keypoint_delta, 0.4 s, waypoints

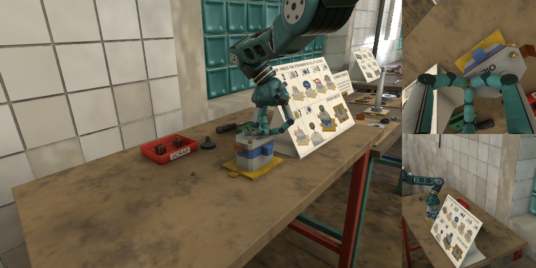R 178 256 666, 0 100 0, -90 0 43, 9, tips 0 -14 135, 11 6 135, -11 6 135. Base. Camera 346, -3 34 94, 100 8 0

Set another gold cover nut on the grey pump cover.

R500499499505500528496500474t500499500i501500500m499501500 B500500500
